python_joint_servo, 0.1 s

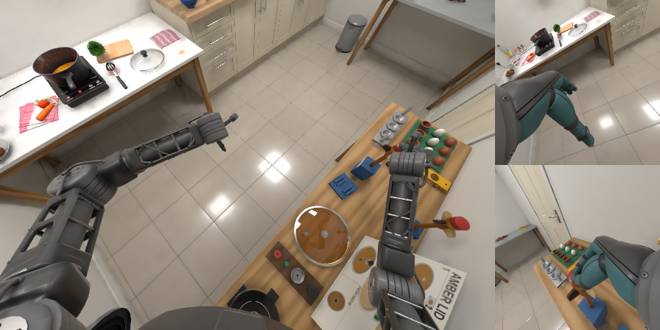R joints 15 26 4 93 -17 -69 111, 633 -535 288, 76 -7 -65, -9 -100 0, 0, tips 17 39 122, 17 52 122, 6 43 71, -10 41 63. L joints 54 39 -66 104 33 -104 113, 552 207 257, 3 -13 -99, -52 -85 10, 96, tips 15 12 123, 21 -106 124, 4 -106 125, -13 -107 122. Torso joints 492. Base. Camera 218 10 852, 39 6 -92, 16 -99 0
right.servo_j([0.266, 0.449, 0.066, 1.624, -0.305, -1.199, 1.944])
right.gripper.move(0.000)
right.move_thumb(0.017, 0.039, 0.122)
right.move_index(0.017, 0.052, 0.122)
right.move_middle(0.006, 0.043, 0.071)
right.move_ring(-0.010, 0.041, 0.063)
left.servo_j([0.949, 0.689, -1.159, 1.812, 0.568, -1.808, 1.966])
left.gripper.move(0.096)
left.move_thumb(0.015, 0.012, 0.123)
left.move_index(0.021, -0.106, 0.124)
left.move_middle(0.004, -0.106, 0.125)
left.move_ring(-0.013, -0.107, 0.122)
torso.move(0.492)
base.move(0.000, 0.000, 0.000)

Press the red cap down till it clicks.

right.servo_j([0.254, 0.444, 0.066, 1.616, -0.313, -1.183, 1.954])
right.move_thumb(0.016, 0.043, 0.121)
right.move_index(0.018, 0.049, 0.121)
right.move_middle(0.006, 0.043, 0.068)
right.move_ring(-0.010, 0.041, 0.060)
left.servo_j([0.948, 0.691, -1.159, 1.814, 0.569, -1.808, 1.967])
